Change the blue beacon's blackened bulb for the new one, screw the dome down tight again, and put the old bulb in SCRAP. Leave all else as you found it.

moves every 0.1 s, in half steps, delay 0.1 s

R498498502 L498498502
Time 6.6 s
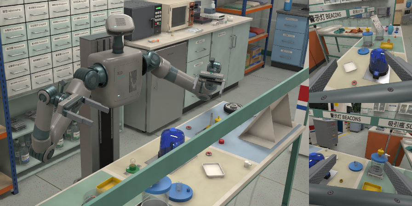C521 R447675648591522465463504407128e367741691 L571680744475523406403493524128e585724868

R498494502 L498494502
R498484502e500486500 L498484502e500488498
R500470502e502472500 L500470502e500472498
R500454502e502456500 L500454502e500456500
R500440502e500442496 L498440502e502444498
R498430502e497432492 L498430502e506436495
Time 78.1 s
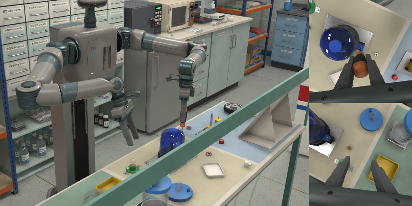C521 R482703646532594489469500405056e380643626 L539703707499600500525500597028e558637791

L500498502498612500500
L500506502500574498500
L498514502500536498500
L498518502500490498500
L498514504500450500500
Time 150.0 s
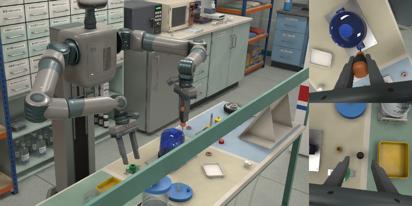C521 R480726645525594477433500426058e385656628 L540703708500600500439500580028e559635791

L496498504500340500500e500498500
L496498504500340500500
L496498502500340500500
L496498502500342500500
L498498502500342500500
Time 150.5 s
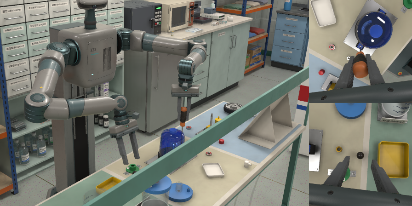C521 R480726645525594477433500426058e385656628 L539703708500600500401500485028e559635791

L498498502500342500500
L498498502500340500500
L498498500500340500500
L498498500500340500500
L498496500500342500500
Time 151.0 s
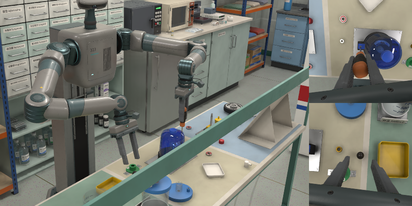C521 R480726645525594477433500426058e385656628 L539703708500600500465500406028e559636791

L500496500502346500500
L500498502502364500500
L500500502502388500500
L498508502500426500500
L498514502500464500500
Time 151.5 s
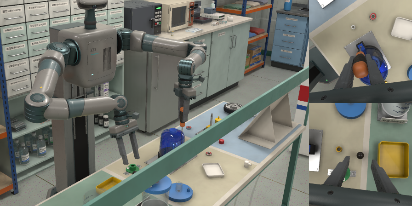C521 R480726645525594477433500426058e385656628 L539703707500600500554501416028e558638790

L498518502500508500500
L500516504500548500500
L498512504500592500500e500498502
L499508506500624500500
L499508506500646500500
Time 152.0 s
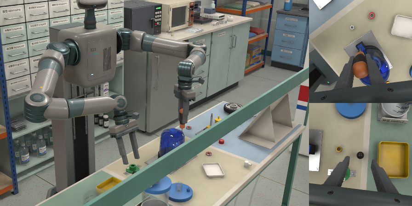C521 R480726645525594477433500426058e385656628 L539705707500600500537500407028e558639790

R500500502 L501508506500654500500
L501508506500658500500
L501508506500660500500
L500508504500660500500
L500508504500660500500
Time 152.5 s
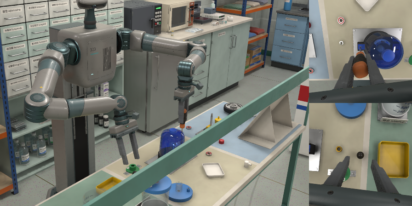C521 R480726645525594477433500426058e385656628 L539705708500600500440500420028e558637791

L502508504500660500500
L502510504500660500500
L502510504500660500500
L502510504500660500500
L502510502500662500500
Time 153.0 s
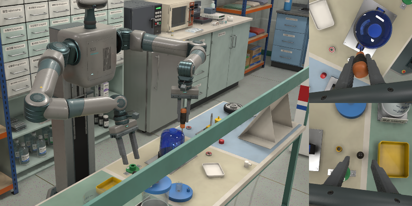C521 R480726645525594477433500426058e385656628 L539705708500600500401500513028e558637791

L502510502500662500500
L500510502500662500500e500496498
Re504498500 L500510502500660500500
L500510502500660500500
L500510502500660500500
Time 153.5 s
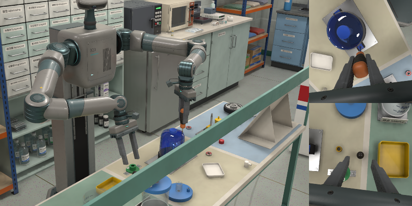C521 R480726645525594477433500426058e385657628 L540705707500600500464500593028e558635791

L498510502500660500500
L498510502500660500500
L498510502500654500500
L498510502500614500500
L498510502500568500500
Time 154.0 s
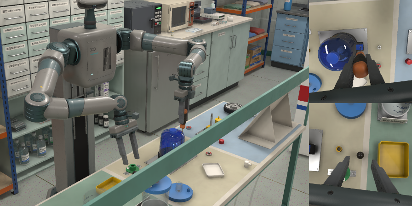C521 R480726645525594477433500426058e385656628 L539705707500600500563500578028e558634790

hold
hold
hold
L500510504
L500508504
L500496504
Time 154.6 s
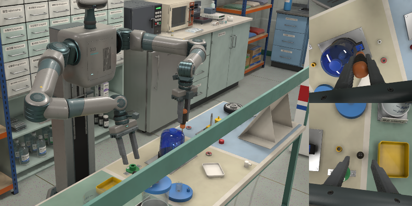C521 R480726645525594477433500426058e385656628 L539705707500600500577500564028e558634790

L502484504500492500500
L502482504500452500500
L502482504500406500500
L499488506500370500500
L499494506500352500500
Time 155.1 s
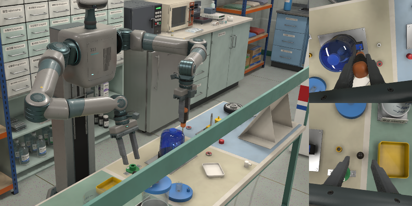C521 R480726645525594477433500426058e385656628 L540703707500600500556500583028e558634790

L499498506500346500500
L500498504500342500500
L500498504500342500500
L498498504500342500500e500500500
L496498504500342500500
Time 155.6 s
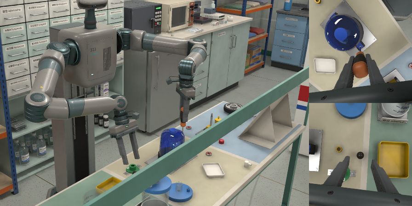C521 R480726645525594477433500426058e385656628 L540703708500600500458500591028e559634791

L496498504500342500500
L496498504500340500500
L498498504500340500500
L498498504500340500500
L498498502500342498500
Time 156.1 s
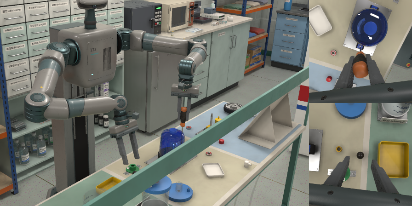C521 R480726645525594477433500426058e385656627 L539703708499600500400499507028e559634791

L496498502500342498500
L496498500500342500500e497500492
L496498500500340500500
L498498500500340500500
L498500502500340500500
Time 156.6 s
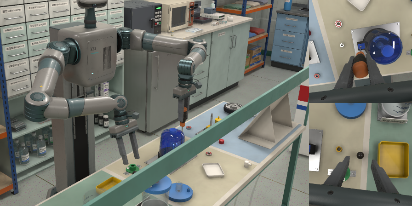C521 R480726645525594477433500426058e385655628 L539703708500600500446500416028e559634791

L498498500500342500500
L500496500500344500500e499500494
L500496500500362500500
L500498502500388500500
L498504502500426500500
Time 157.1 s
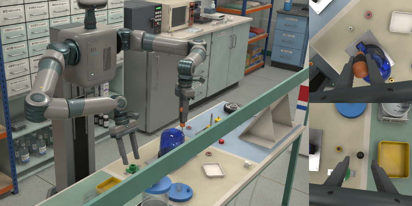C521 R480727645525594477433500426058e385656628 L539703707500600500543500410028e558635791

L498514502500464500500
L498520504500510500500
L498518504500550500500
L498512504500592500500
L499510506500624500500
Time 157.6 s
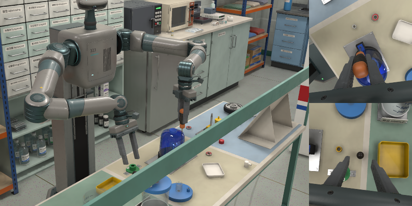C521 R480726645525594477433500426058e385656627 L539705707500600500551500414028e558636790

L501510506500644500500
L501510506500654500500
L501510506500658500500e500502502
L501510506500660500500e500496500
L501510506500660500500e500496500
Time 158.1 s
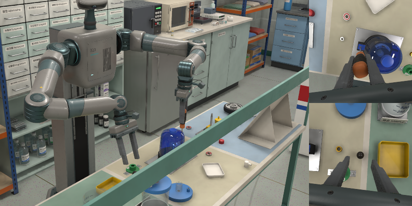C521 R480726645525594477433500426058e385656627 L539705708500600500459500409028e558636791

L502510504500660500500
L502510504500660500500
L502510504502662500500
L502510504500662500500
L502510504500662500500
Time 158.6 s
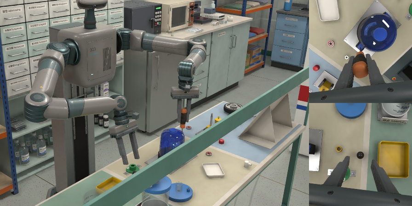C521 R480726645525594477433500426058e385656628 L539705708500600500400500492028e559634791

L502510504500660500500
L500510504500660500500
L500510502500660500500
L500510502500660500500
L500510502500660500500
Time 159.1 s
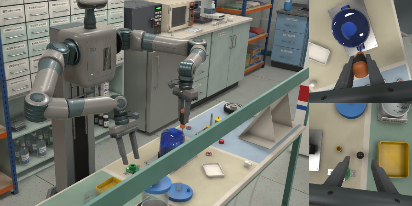C521 R480726645525594477433500426058e385656628 L540705707500600500445500584028e559635791

L500510502500660500500e500498496
Re502500500 L500510502500662500500
L498510502500662500500
L498510502500654498500
L498510502500612498500
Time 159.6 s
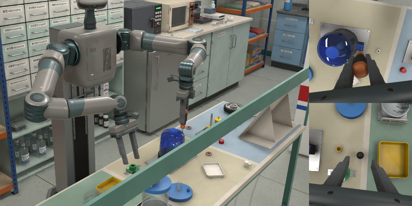C521 R480726645525594477433500426058e385656627 L540705707499600500547500588028e558633790

L498510502500566500500
L500510504500530500500
hold
L500510504
hold
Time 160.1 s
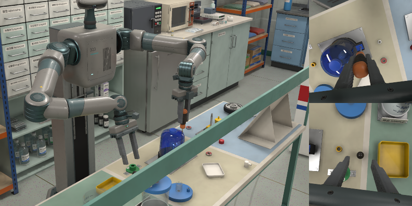C521 R480726645525594477433500426058e385656628 L539705707500600500577500564028e558633790

L500508504
L500496504
L500486504500492500500
L500482504500452500500
L500482504500406500500
L500488504500370500500
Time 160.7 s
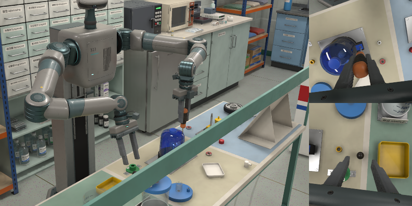C521 R480727645525594477433500426058e385656627 L540704707500600500569500572028e558632790

L501494506500352500500
L501498506500344500500
L501500506500342500500
L498500504500342500500
L498498504500342500500
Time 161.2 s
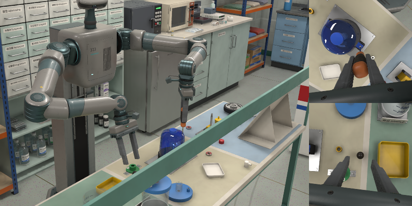C521 R480726645525594477433500426058e385656627 L540703708500600500477500597028e559632791

L496498504500342500500
L496498504500342500500
L496498504500342500500
L498498504500340500500e500498498
L498496504500340500500
